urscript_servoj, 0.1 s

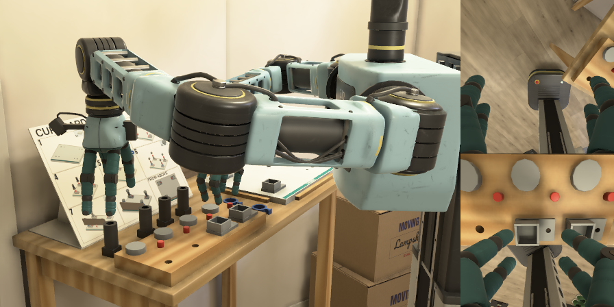R joints 84 67 -90 132 -96 88 4, 358 -218 90, -1 -1 -100, -49 -87 2, 52, tips 19 -34 131, 19 34 131, -19 34 131, -19 -34 131. L joints 97 31 -84 86 -85 100 -35, 514 123 207, 0 0 -100, 0 -100 0, 112, tips 19 66 131, 19 -66 131, -19 -66 131, -19 66 131. Torso joints 737. Base. Camera 263 955 512, 6 -96 -27, -100 -6 0
servoj([1.4627, 1.1728, -1.5751, 2.3031, -1.6726, 1.5368, 0.0698]) # right
rq_move(136) # right
set_thumb([0.019, -0.034, 0.131]) # right
set_index([0.019, 0.034, 0.131]) # right
set_middle([-0.019, 0.034, 0.131]) # right
set_ring([-0.019, -0.034, 0.131]) # right
servoj([1.6922, 0.5415, -1.4730, 1.4958, -1.4800, 1.7381, -0.6041]) # left
rq_move(0) # left
set_thumb([0.019, 0.066, 0.131]) # left
set_index([0.019, -0.066, 0.131]) # left
set_middle([-0.019, -0.066, 0.131]) # left
set_ring([-0.019, 0.066, 0.131]) # left
set_torso([0.737])
set_base([0.000, 0.000, 0.0000])

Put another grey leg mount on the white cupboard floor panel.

servoj([1.4128, 1.1092, -1.6181, 2.2755, -1.7462, 1.4768, 0.1217]) # right
servoj([1.6927, 0.5418, -1.4722, 1.4969, -1.4788, 1.7387, -0.6029]) # left
set_base([0.000, 0.000, 0.0002])
